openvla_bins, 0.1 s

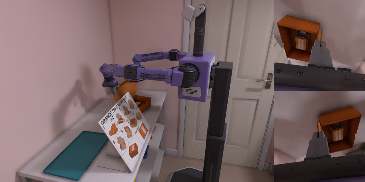R -4 -87 1634, -4 100 5, 84 6 -54, 2. L -171 16 1368, 25 82 52, -87 -5 50, 2. Base. Camera 671, -4 -94 -34

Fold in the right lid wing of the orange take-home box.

131 128 126 131 142 132 0 131 128 126 126 114 124 0 128 128 128
